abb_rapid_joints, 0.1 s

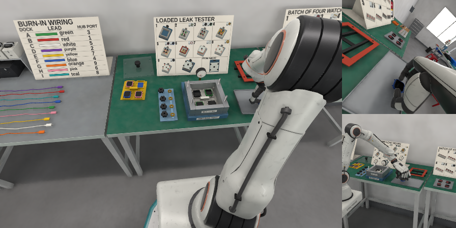R joints 27 18 114 -67 52 90, 500 -357 28, 0 -1 -100, -5 -100 2, 16, tips 24 40 155, 25 93 157, 9 63 90, -14 59 80, -31 59 73. Torso joints 416. Base. Head -6 54. Camera 14 147 673, 59 -6 -81, -10 -99 0
MoveAbsJ [27.2,17.9,113.8,-66.7,51.8,89.8], vmax, fine, tool0;
g_MoveTo 16.3;
Set_thumb [24.3,40.2,154.6];
Set_index [24.6,92.7,156.7];
Set_middle [9.3,62.9,89.7];
Set_ring [-14.1,59.4,80.5];
Set_little [-31.0,59.0,72.7];
Set_torso [416.3];
Set_base [0.0,0.0,0.0];
Set_head [-6.0,53.9];

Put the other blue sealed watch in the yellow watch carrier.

MoveAbsJ [24.8,14.5,112.9,-64.4,56.8,85.0], vmax, fine, tool0;
g_MoveTo 1.0;
Set_thumb [24.9,47.6,151.8];
Set_index [25.7,85.6,154.1];
Set_middle [9.5,62.9,89.0];
Set_ring [-14.6,61.0,79.8];
Set_little [-30.3,58.6,72.9];
Set_head [-6.1,53.9];
